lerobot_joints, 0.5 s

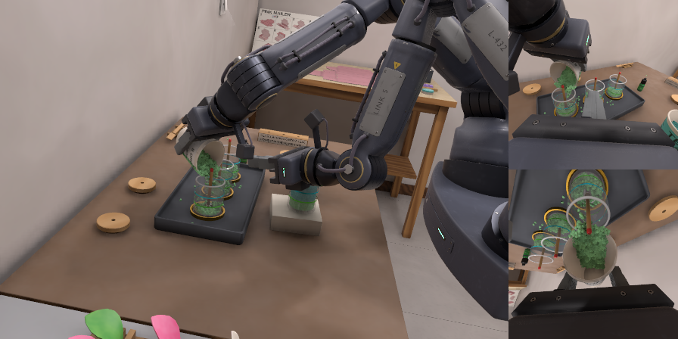R joints -32 69 -6 62 -63 60 -76, 660 -21 134, 52 -44 -74, 65 76 0, 51. L joints -45 66 -34 121 -8 -69 14, 533 -16 125, 83 -48 -27, -50 -87 -1, 0. Torso joints 556. Base. Camera 454 824 462, 9 -92 -39, -98 -14 12
{"right_j1.pos": -32.2, "right_j2.pos": 69.0, "right_j3.pos": -6.2, "right_j4.pos": 62.4, "right_j5.pos": -63.5, "right_j6.pos": 60.1, "right_j7.pos": -76.0, "right_grip.pos": 46, "left_j1.pos": -44.6, "left_j2.pos": 66.3, "left_j3.pos": -34.3, "left_j4.pos": 121.3, "left_j5.pos": -8.2, "left_j6.pos": -69.5, "left_j7.pos": 14.1, "left_grip.pos": 0, "t1.pos": 555.6, "forward.pos": 0.0, "left.pos": 0.0, "turn_left.pos": 0.0}

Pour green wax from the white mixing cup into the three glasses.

{"right_j1.pos": -29.3, "right_j2.pos": 68.3, "right_j3.pos": -3.5, "right_j4.pos": 60.6, "right_j5.pos": -59.9, "right_j6.pos": 59.9, "right_j7.pos": -81.2, "right_grip.pos": 42, "left_j1.pos": -44.6, "left_j2.pos": 66.3, "left_j3.pos": -34.3, "left_j4.pos": 121.4, "left_j5.pos": -8.1, "left_j6.pos": -69.5, "left_j7.pos": 14.1, "left_grip.pos": 0, "t1.pos": 555.6, "forward.pos": 0.1, "left.pos": -0.1, "turn_left.pos": 0.0}
